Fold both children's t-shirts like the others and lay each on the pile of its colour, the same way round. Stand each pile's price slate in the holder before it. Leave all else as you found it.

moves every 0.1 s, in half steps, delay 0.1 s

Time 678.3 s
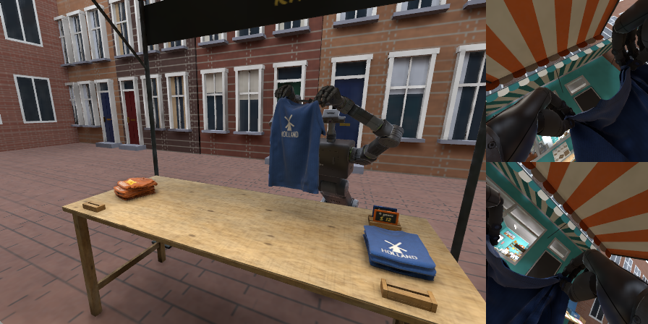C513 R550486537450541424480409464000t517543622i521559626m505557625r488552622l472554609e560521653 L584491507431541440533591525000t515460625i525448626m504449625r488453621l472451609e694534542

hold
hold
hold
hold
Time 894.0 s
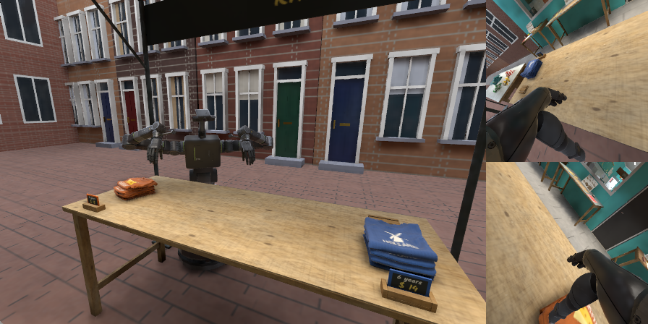C513 R363578597500600500504500400096t515488623i521606624m504606625r487607622l472605602e292556649 L504586621500600500471500596096t515512623i521394624m504394626r487393622l472396602e548565699

done
